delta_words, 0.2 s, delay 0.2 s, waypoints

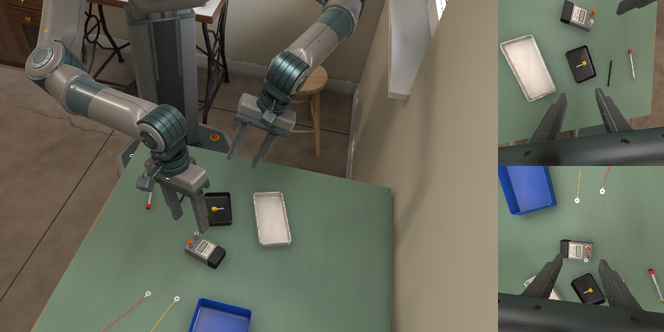R -82 791 549, 16 98 -9, -81 18 55, 66. L 33 761 718, -30 95 -4, -95 -29 11, 53. Camera 918, 5 74 67, 100 -6 0

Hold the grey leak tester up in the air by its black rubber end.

R right 35 down 35 near 15 tipaway 6 cw 39 tipright 6 L right 0
